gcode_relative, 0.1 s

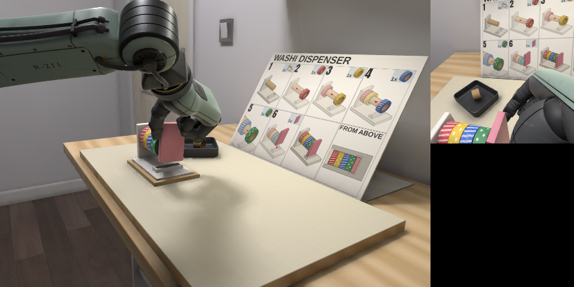R 487 -49 111, 1 67 -75, 99 -10 -8, 27, tips 20 23 149, 20 86 150, 8 53 78, -13 50 70. Camera 164 -592 263, 59 76 -27, 79 -61 3

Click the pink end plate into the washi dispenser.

G91 G1 X-0.2 Y-0.5 Z-0.7 A-0.1 B0.4 C0.1 S12.5
